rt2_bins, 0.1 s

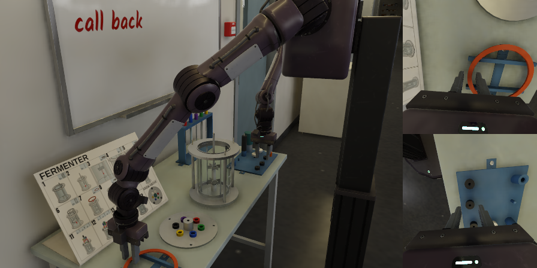R 277 -348 59, 0 0 -100, 100 -7 0, 40. L 467 438 27, 0 0 -100, -100 7 0, 28. Base. Camera -51 1050 691, 39 -85 -34, -91 -41 -2

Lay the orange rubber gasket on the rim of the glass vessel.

0 128 128 128 128 128 128 162 128 128 128 128 129 128 255 128 128 128
